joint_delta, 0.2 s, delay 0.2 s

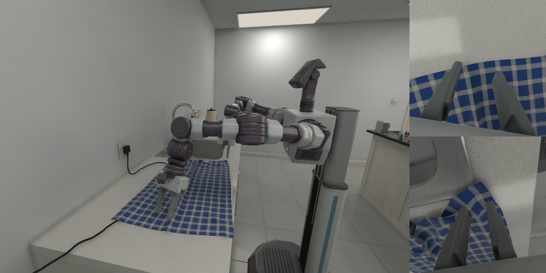R joints 106 27 -102 114 -70 8 88, 474 -76 948, 6 16 -99, -100 0 -6, 25. L joints 106 44 -115 54 -80 -6 -13, 614 546 970, 16 38 -91, 93 -37 0, 46. Torso joints 692. Camera 367 1038 1387, 20 -94 -26, -98 -21 1

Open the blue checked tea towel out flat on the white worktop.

R473488493511510460517475
